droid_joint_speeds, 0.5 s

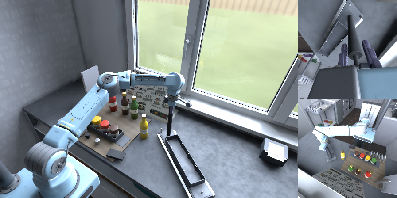R joints -8 70 -81 69 34 108 163, 641 -242 249, 0 0 -100, 97 23 0, 34. Torso joints 588. Base. Camera -82 -539 886, 69 43 -58, 54 -84 1

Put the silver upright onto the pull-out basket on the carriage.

[0.01, -0.06, 0.00, -0.02, -0.07, 0.04, -0.01, 0.53, 0.000, 0.000, 0.000, 0.000]
